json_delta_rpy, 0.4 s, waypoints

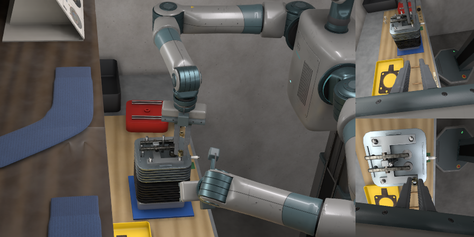R 494 53 254, 0 0 -100, -98 22 0, 16. L 502 324 326, 0 -71 -71, -100 0 0, 24. Base. Camera 796 1455 1394, -16 -80 -58, -99 15 6

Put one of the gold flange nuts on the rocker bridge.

{"right": {"position": {"x": 1.0, "y": 0.0, "z": -7.4}, "grip": 0.00}, "left": {"position": {"x": 0.1, "y": -0.2, "z": 0.0}, "rotation": {"roll": 0.1, "pitch": 0.0, "yaw": 0.0}}}
